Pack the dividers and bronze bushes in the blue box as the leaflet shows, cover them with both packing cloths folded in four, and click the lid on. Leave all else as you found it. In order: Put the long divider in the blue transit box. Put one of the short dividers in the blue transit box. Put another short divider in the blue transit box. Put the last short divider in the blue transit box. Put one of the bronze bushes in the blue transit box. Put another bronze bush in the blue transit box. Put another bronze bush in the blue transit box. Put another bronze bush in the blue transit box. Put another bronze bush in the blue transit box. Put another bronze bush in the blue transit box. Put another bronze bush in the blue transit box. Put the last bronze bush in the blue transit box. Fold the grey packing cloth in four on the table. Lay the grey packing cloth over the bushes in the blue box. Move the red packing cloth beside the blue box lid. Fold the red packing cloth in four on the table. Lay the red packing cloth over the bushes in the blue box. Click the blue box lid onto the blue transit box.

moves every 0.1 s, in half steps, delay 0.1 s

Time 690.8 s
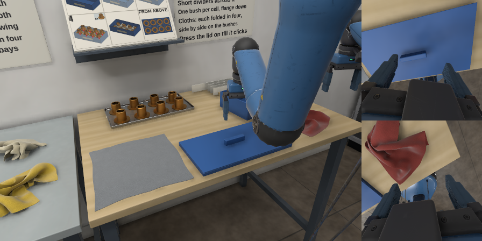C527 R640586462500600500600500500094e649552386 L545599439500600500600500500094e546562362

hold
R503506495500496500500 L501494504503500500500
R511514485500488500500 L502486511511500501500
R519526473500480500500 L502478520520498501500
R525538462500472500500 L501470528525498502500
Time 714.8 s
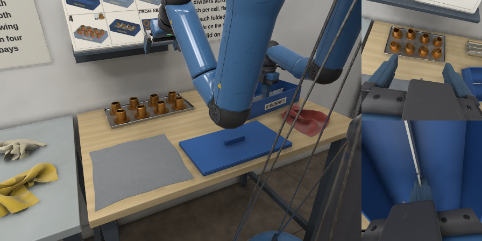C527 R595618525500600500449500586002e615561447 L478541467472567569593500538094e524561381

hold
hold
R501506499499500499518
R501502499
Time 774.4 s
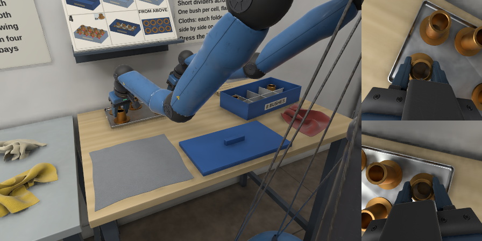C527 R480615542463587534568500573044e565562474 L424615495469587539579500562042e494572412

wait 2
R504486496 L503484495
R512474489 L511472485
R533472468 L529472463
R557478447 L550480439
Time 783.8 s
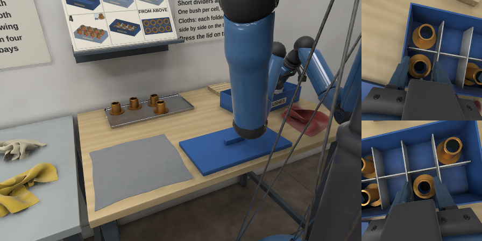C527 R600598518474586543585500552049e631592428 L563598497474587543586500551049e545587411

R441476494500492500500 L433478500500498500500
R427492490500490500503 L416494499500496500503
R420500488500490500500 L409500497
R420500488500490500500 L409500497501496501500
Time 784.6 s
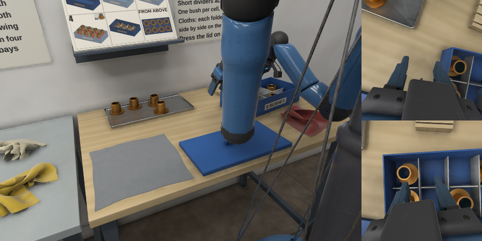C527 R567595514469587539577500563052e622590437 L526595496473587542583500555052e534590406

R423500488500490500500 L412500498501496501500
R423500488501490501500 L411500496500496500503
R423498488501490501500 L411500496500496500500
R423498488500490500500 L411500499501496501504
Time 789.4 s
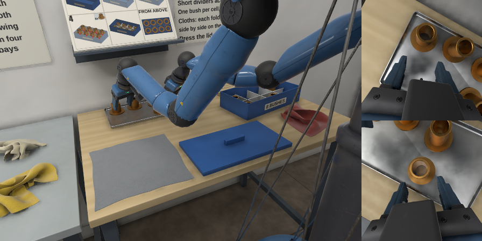C527 R476610507457587525550500587062e571565455 L425610502468587538576500564060e495582424

R482508510 L477508528
R478510511 L473510532
R478510511 L471510534
R478510511 L471510534
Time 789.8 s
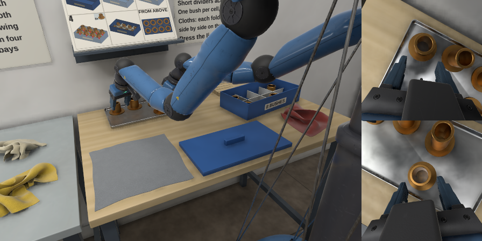C527 R471612510457587525550500587062e566558457 L419612509468587538576500564060e491576429

R479510513 L473508532
R482508510 L476506530
R485504508 L480506523
R491502505 L486504515
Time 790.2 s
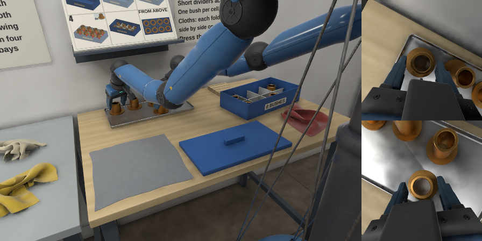C527 R467615512457587525550500587062e560545461 L414614516468587538576500564060e486568435

hold
hold
hold
hold
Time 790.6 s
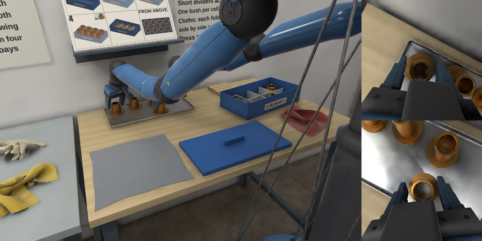C527 R466615513457587525550500587062e559542461 L412615517468587538576500564060e485567436

R500500500500500500460 L500500500500500500460
R500500500500500500460 L500500500500500500460
R500498500500500500460 L500498500500500500460
R500500500500500500460
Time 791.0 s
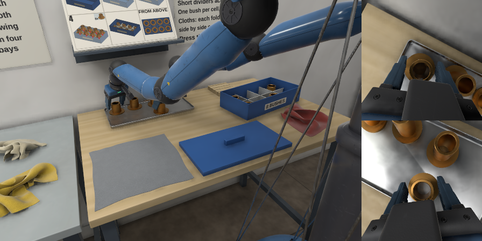C527 R466615513457587525550500587051e559542461 L412615517468587538576500564053e485567436

R501500499500500500460 L501498499500500500460
R501500499500500500490 L500498500500500500490
R500500500500500500490 L500498500501500501490
R500500500500500500490 L500498500501500501490
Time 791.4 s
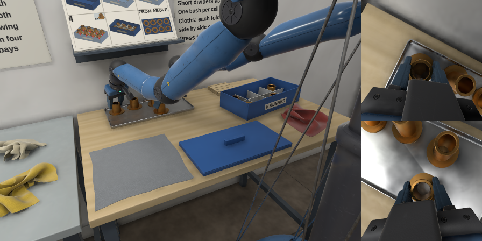C527 R466615513457587525550500587044e559541462 L412615517468587538577500564043e485568435

hold
hold
hold
hold
hold
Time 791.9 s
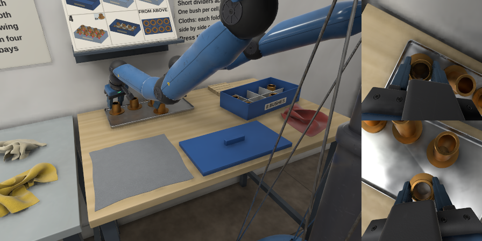C527 R466615513457587525550500587043e559541462 L412615517468587538577500564043e485567436

R506486495 L505484493
R513474491 L512472487
R528472483 L523474474
R543480476 L533480462
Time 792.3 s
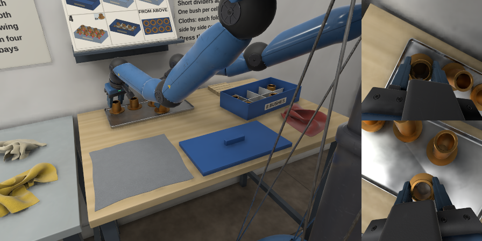C527 R469612511458587524550500587043e565555458 L415612514468587538577500564043e488571433

R551486471 L538486456
R556478467 L541482450
R562470464 L547474445
R560456465 L547456445
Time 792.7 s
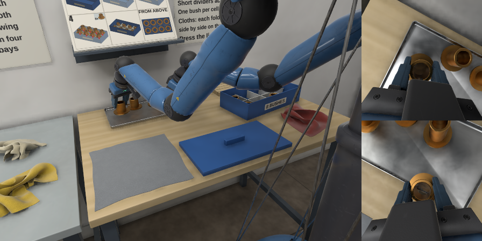C527 R482608504457587525550500587043e576572452 L424608503468586539577500564043e495581424

R556438469 L544438453
R555436478501502501500 L548438463
R559446488 L555448475
R565462501500504500500 L569464487500502500500
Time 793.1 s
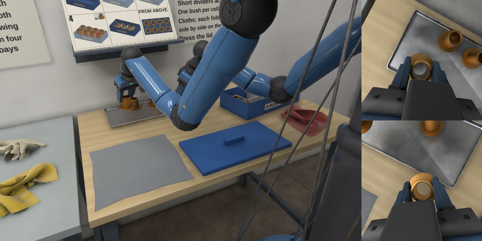C527 R495596499457587525550500586043e584579448 L435596495468586539576500564043e500585420

R573476510500508500500 L584478498500506500500
R578488516500510500500 L592488504499506499500
R578492519500510500500 L596492509500506500500
R577494520501510501500 L597494510500506500500
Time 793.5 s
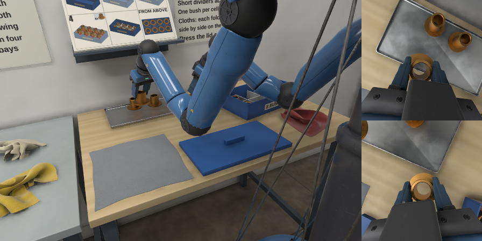C527 R511594502459587528556500583043e592585448 L454593495469586540579500561043e509589418

R577496520501508501500 L596496509500506500500
R580496520500508500500 L596496509500506500500
R580496520500510500500 L596498509501506499500
R578494522500510500500 L596496509501506499500
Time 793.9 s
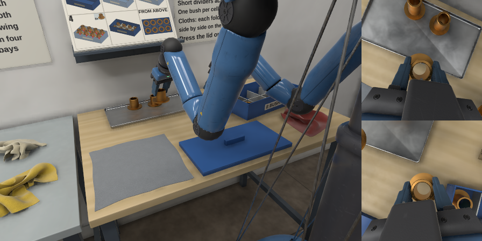C527 R529594506461587531562500579043e602589447 L475593497471586541582500558043e518592416

R580494520500510500500 L594496507500506500500
R578496519500510500500 L594496510500506500500
R578496519500510500500 L594498510500506500500
R580496520501510499500 L594496507500506500500
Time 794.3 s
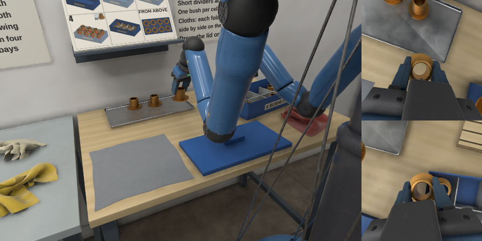C527 R544593510463587533567500575043e609592446 L494593499472586542584500555043e523593415

R578498519501508499500 L594496507501506499500
R578496519500508500500 L596496509501506499500
R578496519500510500500 L593496508500506500500
R578496519500510500500 L593496508499506499500
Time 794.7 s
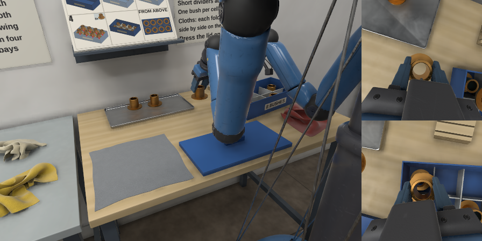C527 R564593515466587536572500569043e618594444 L517593501474586543586500551043e532594415

R578496519500510500500 L594496507499506499500
R578496519500510500500 L593496508500506500500
R578496519501508499500 L593496508
R578496519501510499500 L594496507501506499500
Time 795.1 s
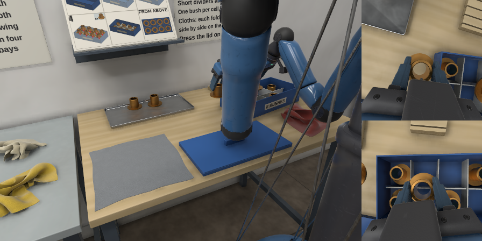C527 R582593520468587538577500564043e624596443 L538593504476587544588500548043e539592417

R578496516500510500500 L594496507501506499500
R578496516500510500500 L594496507500506500500
R578496519500510500500 L594496507500506500500
R578496519500510500500 L594496507500506500500
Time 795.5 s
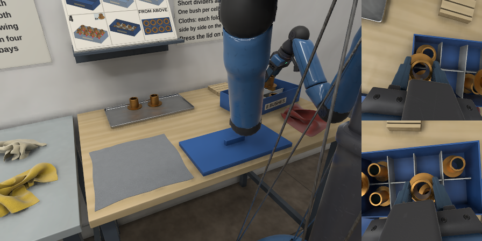C527 R599593524471587540581500558043e628596443 L559593506478587545590500544043e547590420

R578496519501508499500 L593496508500506500500
R571496517501508499500 L585496508501506499500
R560496514500508500500 L571496504501504499500
R546496510500506500500 L555496502500504500500
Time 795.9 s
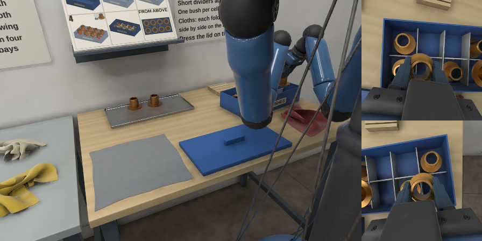C527 R615593528473587542585500553043e632596444 L578593508479586546592500540043e555586424

R532496506501504499500 L540496502
R518496503 L523494501
R507496499500502500500 L507496499
hold
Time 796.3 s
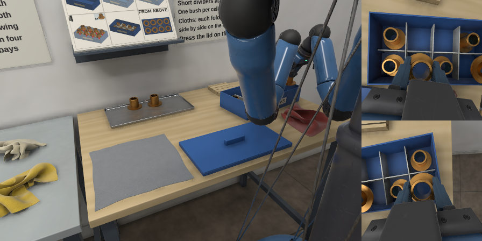C527 R620593529474587543586500551043e634595445 L584593508480586546592501539043e558585425

hold
L500496497
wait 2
L499496496
R499496496
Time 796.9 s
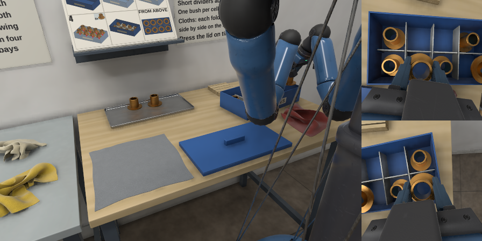C527 R620593529475587543586500551043e634595445 L584593508480586546592501539043e558585425

L500496497
hold
hold
R500506500 L500506500
R500518500 L500518500
